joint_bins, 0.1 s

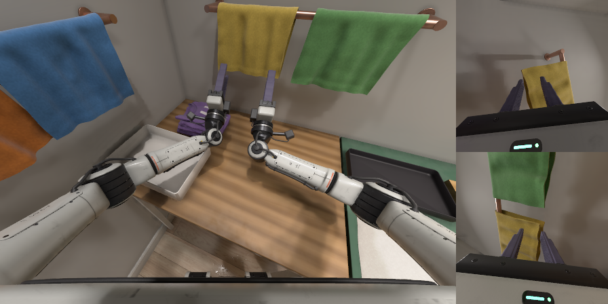R joints 48 21 -70 82 -69 -72 13, 680 -146 1033, 87 -19 46, 45 -10 -89, 46. L joints 56 8 -73 58 -81 -51 40, 745 15 1030, 87 -17 46, -45 8 89, 45. Torso joints 316. Base. Head 0 50. Camera 147 0 1281, 64 0 -77, 0 -100 0

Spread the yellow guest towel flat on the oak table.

129 127 128 125 128 130 130 92 130 124 127 121 126 129 132 90 128 128 128 128 128 128
